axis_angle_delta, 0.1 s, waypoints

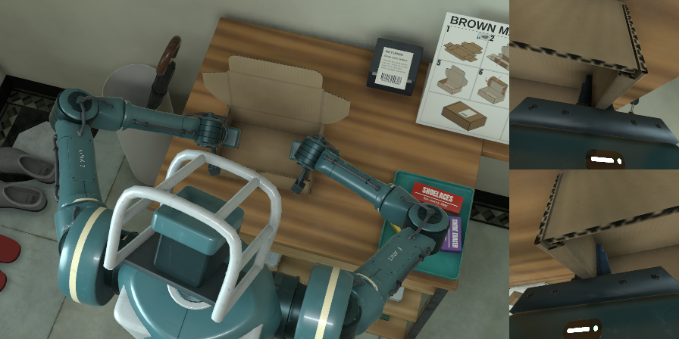R 536 -97 20, 46 1 -89, -2 100 0, 9. L 526 143 20, 45 2 -89, -3 100 1, 9. Base. Camera -292 -230 1613, 42 15 -89, 28 -96 -3

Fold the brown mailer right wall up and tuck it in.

right position: 0.1 0.1 -0.1; rotation: -0.23 -0.84 -0.49 0.8; gripper: 2.1
left position: 0.1 -0.3 -0.2; rotation: -0.54 -0.74 -0.41 1.2; gripper: 2.0
base: 0.0 0.0 0.0
